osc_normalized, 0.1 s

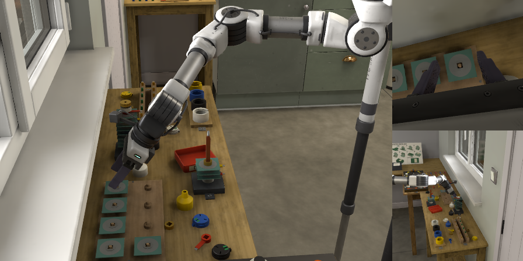R 914 188 54, 58 -1 -81, -1 -100 0, 65. Base. Camera 795 1219 737, -7 -87 -48, -100 8 0

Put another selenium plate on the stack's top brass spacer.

[0.000, -0.001, -0.045, 0.000, 0.000, 0.000, -0.19, 0.000, 0.000, 0.000]
